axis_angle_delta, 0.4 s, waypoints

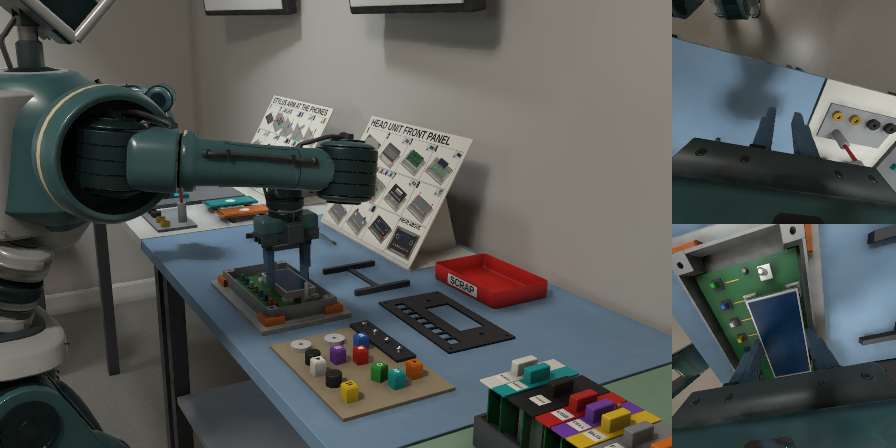R 419 -89 43, 0 -1 -100, 98 -20 1, 57. L 401 353 130, -1 0 -100, 19 98 0, 23. Base. Camera -311 -1129 507, 61 75 -27, 78 -63 0

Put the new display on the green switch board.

right position: 0.0 0.0 -0.3; gripper: 4.8
left rotation: 0.17 -0.75 -0.64 0.5
base: 0.0 0.0 0.0
